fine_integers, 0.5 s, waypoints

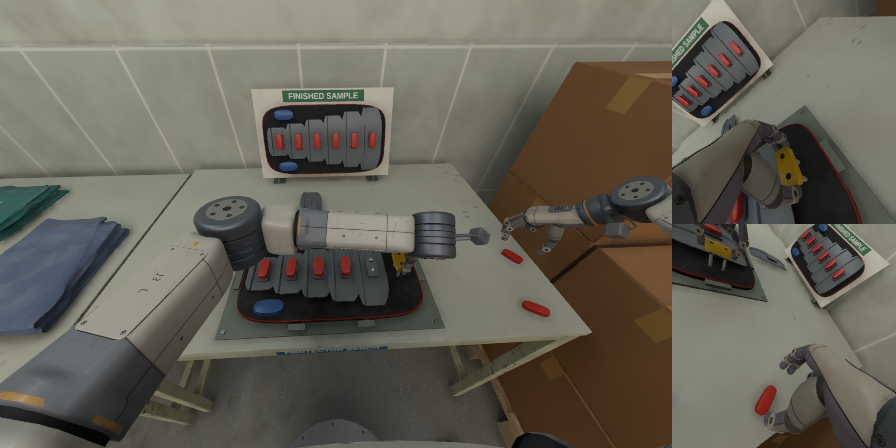R 503 -547 73, 0 0 -100, 74 67 0, 67, tips 15 6 125, 24 87 126, 6 87 125, -10 41 66, -22 39 59. L 472 -195 76, 0 0 -100, -100 2 0, 55, tips 14 -11 124, 24 -80 125, 7 -80 125, -10 -43 56, -22 -42 51. Base. Head -4 44. Camera 132 -5 537, 72 -5 -69, -7 -100 0
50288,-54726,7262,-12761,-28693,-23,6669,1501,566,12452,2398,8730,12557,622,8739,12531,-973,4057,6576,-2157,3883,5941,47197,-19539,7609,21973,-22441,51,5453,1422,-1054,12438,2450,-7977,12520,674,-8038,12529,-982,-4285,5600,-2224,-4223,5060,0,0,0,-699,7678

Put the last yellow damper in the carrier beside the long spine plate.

50310,-55629,5998,-14014,-28136,105,6677,1512,538,12453,2395,8750,12556,618,8771,12532,-974,4056,6582,-2090,3901,5864,47214,-19547,7594,21976,-22423,60,3985,1581,-2614,12333,2287,-7251,12511,653,-7278,12395,-999,-4217,5565,-2193,-4227,5047,0,12,0,-681,7676
